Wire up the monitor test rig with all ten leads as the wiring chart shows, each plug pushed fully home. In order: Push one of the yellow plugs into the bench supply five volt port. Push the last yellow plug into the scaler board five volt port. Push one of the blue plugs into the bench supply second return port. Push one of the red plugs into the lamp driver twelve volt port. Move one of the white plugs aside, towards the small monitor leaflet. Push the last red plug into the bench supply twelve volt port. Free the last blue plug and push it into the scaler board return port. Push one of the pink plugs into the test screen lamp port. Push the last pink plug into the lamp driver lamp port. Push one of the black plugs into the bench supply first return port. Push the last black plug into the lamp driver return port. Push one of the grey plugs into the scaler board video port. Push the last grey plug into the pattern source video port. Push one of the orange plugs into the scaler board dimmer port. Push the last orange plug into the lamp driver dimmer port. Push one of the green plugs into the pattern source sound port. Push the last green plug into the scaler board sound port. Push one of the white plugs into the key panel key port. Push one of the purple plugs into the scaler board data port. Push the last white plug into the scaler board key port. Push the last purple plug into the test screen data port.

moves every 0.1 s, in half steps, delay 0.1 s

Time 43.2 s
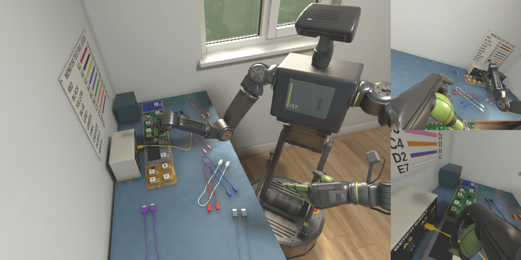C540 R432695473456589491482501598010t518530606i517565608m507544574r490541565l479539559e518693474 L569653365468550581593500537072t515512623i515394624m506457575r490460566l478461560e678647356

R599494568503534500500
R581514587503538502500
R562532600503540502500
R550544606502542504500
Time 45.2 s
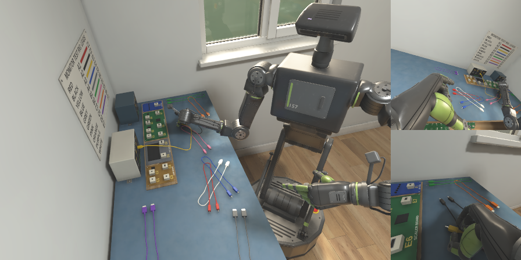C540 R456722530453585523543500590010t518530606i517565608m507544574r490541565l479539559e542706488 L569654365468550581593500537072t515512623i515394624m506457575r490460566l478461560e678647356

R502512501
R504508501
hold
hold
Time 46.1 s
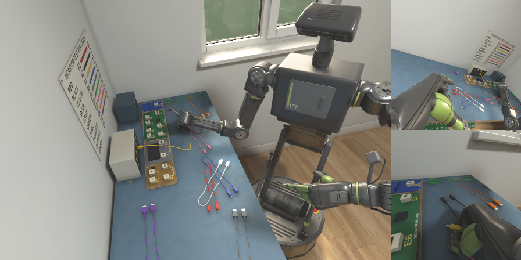C540 R456725530452585523543500590004t518534607i518561608m507544574r490541565l479539559e542706488 L569654365468550581593500537072t515512623i515394624m506457575r490460566l478461560e678647356

Rt500499500i500499499
Rt500504497i501493496m500500499r500500499l500500499
R500502500t501510494i502488493m500500497r500500497l500500497
Rt501514492i503485491l501500497
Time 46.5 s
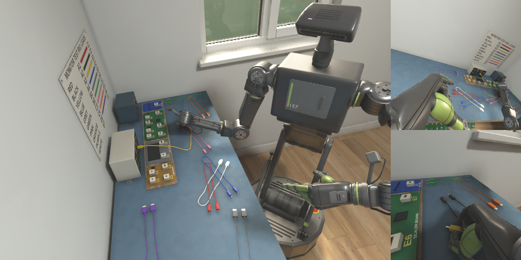C540 R456725530452585523543500590002t518534606i519558608m507544573r490541565l479539559e542706488 L569654365468550581593500537072t515512623i515394624m506457575r490460566l478461560e678647356

R500500500i503485491m500500497r500500497
Rt501514493m500500497r500500497l501501498
Rm500500497l500500498
Rm500500497r500500497l500500498
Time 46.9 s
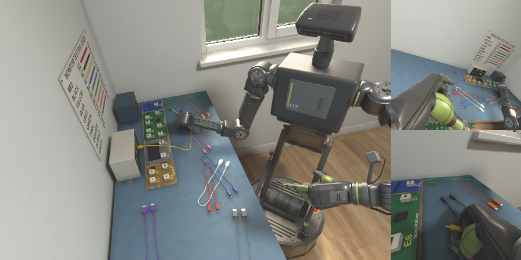C540 R456725530452585523543500590001t518535606i518557608m507544569r490541561l479540556e542706488 L569654365468550581593500537072t515512623i515394624m506457575r490460566l478461560e678647356

R500498500500498500500m500500497l500500498e501502508
R500478500502494497500m500500497r500501497l500501498e498500513
R498456499506488492500
R494444498513472482500t501511494i503488493m500500497l500501498
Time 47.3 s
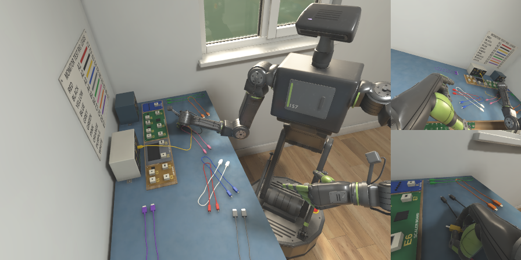C540 R456723530453585523542499591001t518534606i518557608m507544566r490541558l479540553e542706490 L569654365468550581593500537072t515512623i515394624m506457575r490460566l478461560e678647356

R491446496520458472500t500506497i501492496m500501498r499501498
R486454492520452468500i501492496l500501499
R478462489519448467500r500501499l500501499e487492550
R473470486519446467500r500501500e487490552
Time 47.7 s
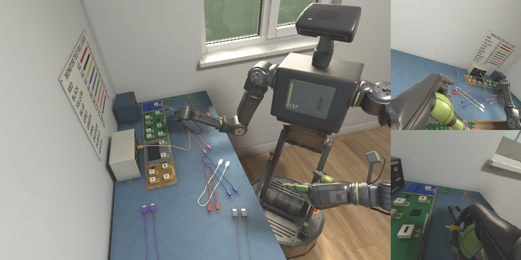C540 R453712528465591522509480598002t518534606i518557609m507545563r490542556l478541551e539705499 L569654365468550581593500537072t515512623i515394624m506457575r490460566l478461560e678647356

R474476484518446468500e488490548
R476482483514444470500e490490545
R476482485511442471500e492486546
R476482485509440474500t501508496i502492495e491484547
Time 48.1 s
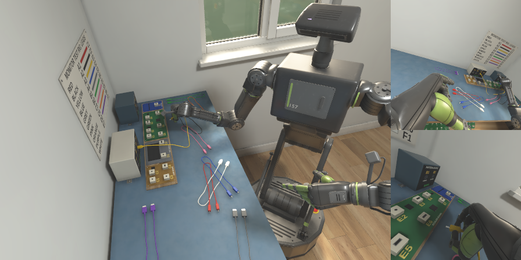C540 R449708525476595522469471590002t518534606i518557608m507545563r490543556l478542551e537703507 L569654365468550581593500537072t515512623i515394624m506457575r490460566l478461560e678647356

R476484485507440476500t501509495i502490494e491482547
R478488487506440477500t501511495i502489494e491482547
R476486485504438481500t501512494i503488493e492478549
R477488484502436484500t501514493i503486492
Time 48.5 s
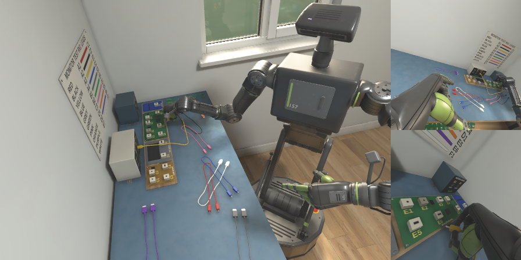C540 R443705521486597520424476560002t518534606i518556608m507545563r490543556l478542551e535698519 L569654365468550581593500537072t515512623i515394624m506457575r490460566l478461560e678647356

R479486485502436487500t501515491i503485490
R480488486503436490500
R479488488500436493500
R479488488500436497500t501515492
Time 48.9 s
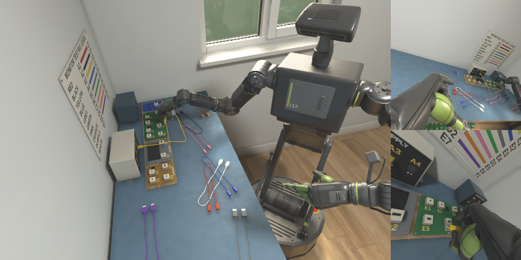C540 R438703517487598517404483523001t518534606i519556609m507545563r490543556l478542551e534694527 L569654365468550581593500537072t515512623i515394624m506457575r490460566l478461560e678647356

R479488488500436503500
R480490486501434506500
R482490487501434508500
R482490487504436512500
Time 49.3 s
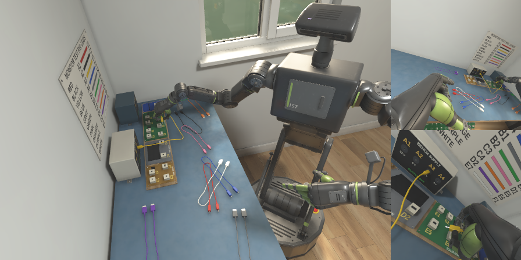C540 R433701514480597510405483475001t518534606i520556609m507545563r490543556l478542551e533687536 L569654365468550581593500537072t515512623i515394624m506457575r490460566l478461560e678647356

R480490486506438516500
R480492486508438520500
R480492486510440524500
R482494484511442525500
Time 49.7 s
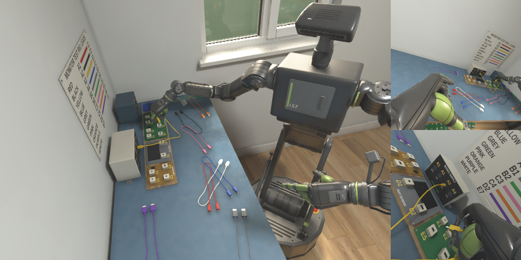C540 R428699510466594503429476434001t518534606i520556609m507545563r490543556l478542551e531681542 L569654365468550581593500537072t515512623i515394624m506457575r490460566l478461560e678647356

R480496483515442528500
R478498482518444530500
R477502481518446533500
R474508481522448535500
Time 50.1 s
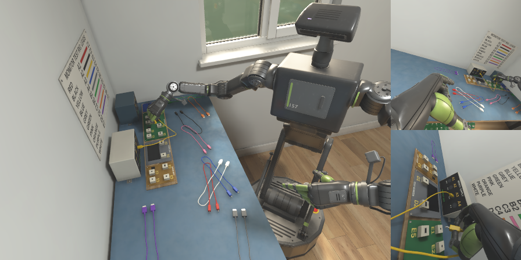C540 R423698507448585495468475409001t518534606i520556609m507545563r490543556l478542551e526678542 L569654365468550581593500537072t515512623i515394624m506457575r490460566l478461560e678647356

R476516483525450537500
R478528487527454539500t501513493i502487491
R478538489526460536500t501514492i502486490
R479546492517474524500t501513493i502487491
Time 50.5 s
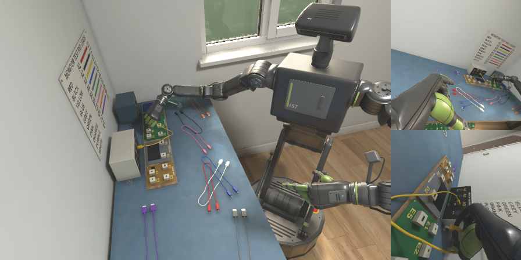C540 R416702503430570487508489401002t518534606i519556609m507545563r490543556l478542551e519677537 L569654365468550581593500537072t515512623i515394624m506457575r490460566l478461560e678647356

R481546496509488511500t501509495i502490494m500500499r500501499
R490528497504496505500t500507497i501492496
R498506499t500508496i500491495
R503498500502500501500
